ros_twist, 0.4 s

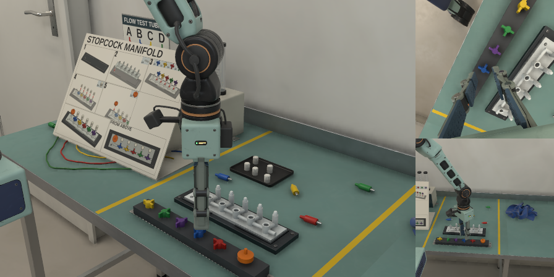R 334 -246 72, -1 0 -100, 73 69 0, 34. Base. Camera -179 -740 520, 67 62 -40, 68 -73 -1

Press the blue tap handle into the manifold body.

twist: {linear: {x: -0.005, y: 0.001, z: -0.061}, angular: {x: 0.00, y: 0.00, z: 0.02}}
gripper: {position: 0.034}
cmd_vel: {linear: {x: 0.000, y: 0.000}, angular: {z: 0.000}}
